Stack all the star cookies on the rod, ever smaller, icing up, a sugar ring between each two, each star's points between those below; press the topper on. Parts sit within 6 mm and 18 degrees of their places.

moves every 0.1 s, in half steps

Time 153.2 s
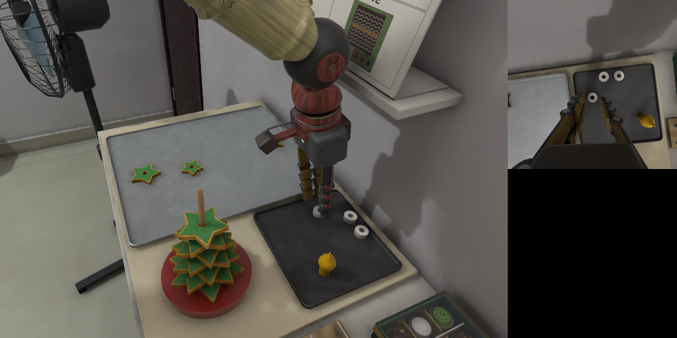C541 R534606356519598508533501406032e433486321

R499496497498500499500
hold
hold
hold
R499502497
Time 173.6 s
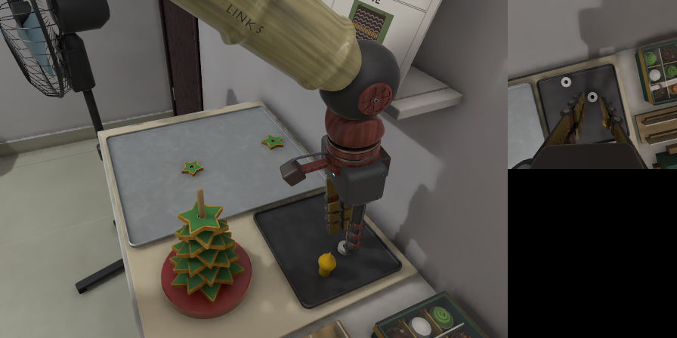C541 R542605336519598505523501403032e438487312

hold
hold
hold
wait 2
R499502502
R501510503
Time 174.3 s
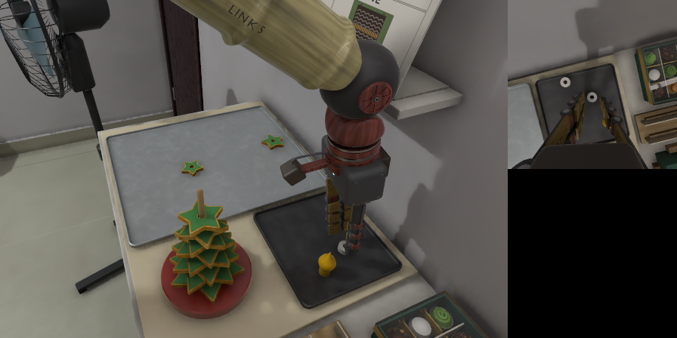C541 R542606336518598504522500403032e438488312

R502518501
R504522501500500500486
R502520501
R502512501
R498504499
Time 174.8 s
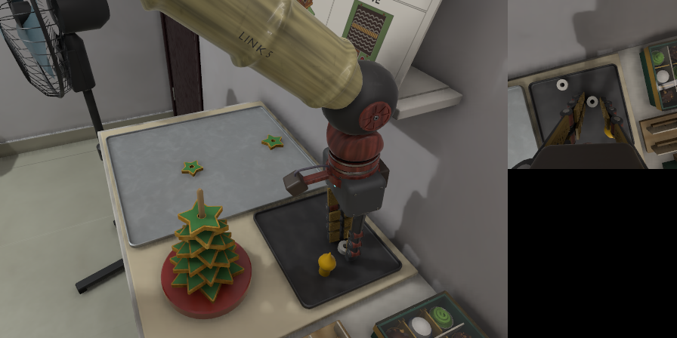C541 R544612337518598504522500403031e440492313

hold
hold
hold
hold
hold
R494482500500500500497
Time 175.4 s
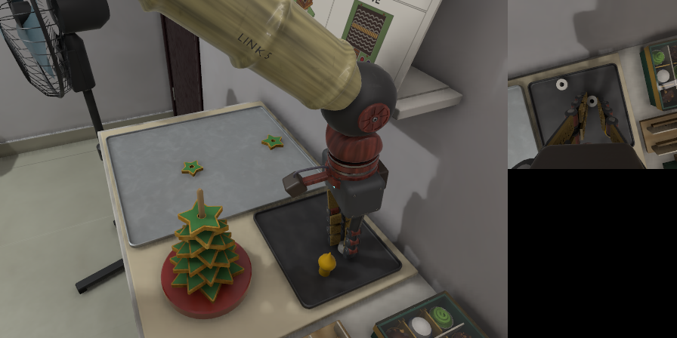C541 R543612337518598504522500403020e440492313

R486466497
R467446487
R444434478
R431424479
R425422483
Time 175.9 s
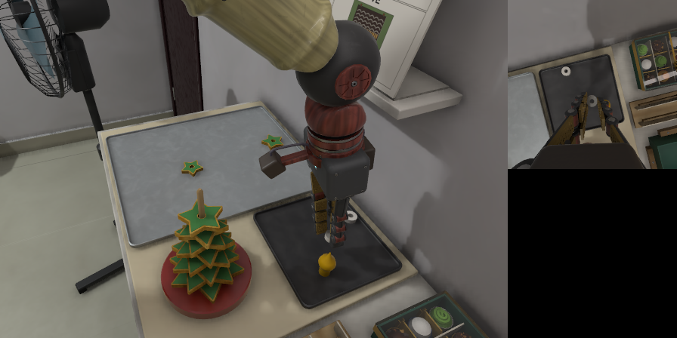C541 R533598333519598505522500403020e430477310

R426420485
R428420486
R428420486
R426418485
R426418485
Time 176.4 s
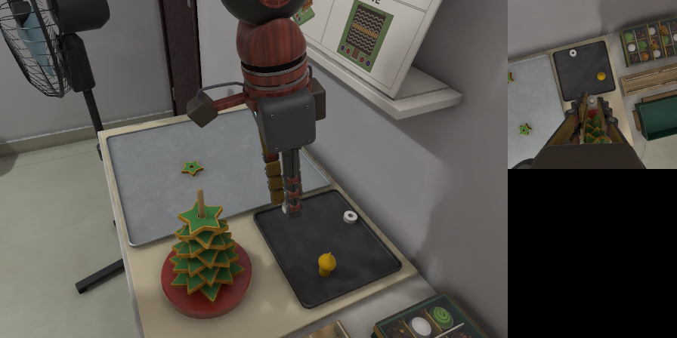C541 R514578329519598504522500403020e410458306

R426418485
R422426486
R422438484
R432464486
R447488487
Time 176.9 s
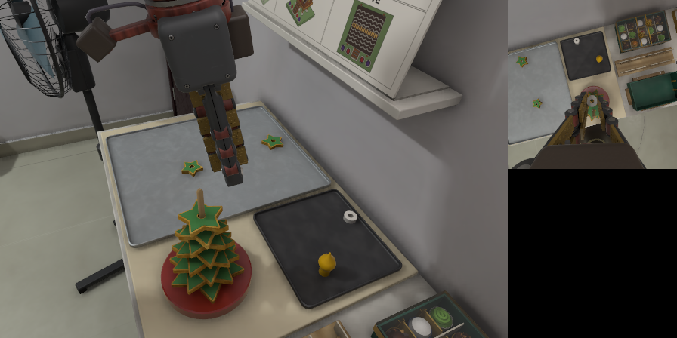C541 R494561325519598504522500403020e389446301

R466502493
R481502494
R488500497
Re506492502
hold
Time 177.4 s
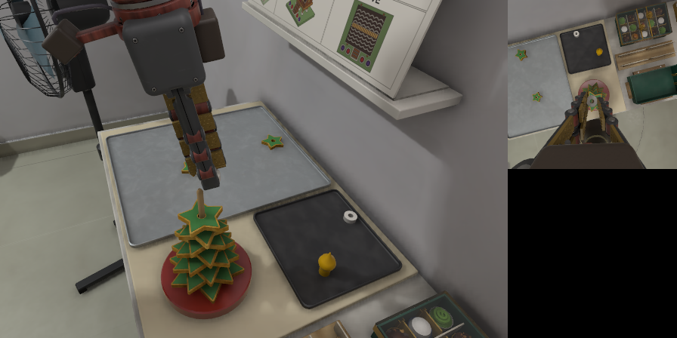C541 R489562325518598504522500403020e385444300

hold
hold
hold
hold
R490498494
R483502489
